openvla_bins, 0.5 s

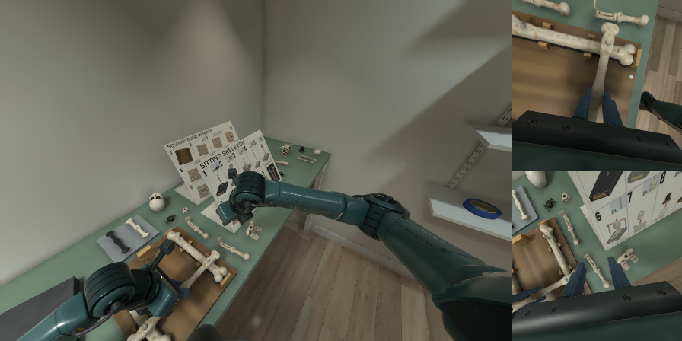R -74 146 537, -30 52 80, 78 -35 52, 41. L -200 319 459, 24 56 79, 82 32 -47, 20. Base. Camera 571, 0 -84 -55

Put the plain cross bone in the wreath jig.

128 128 128 128 128 128 94 128 130 129 129 128 128 89 128 128 128
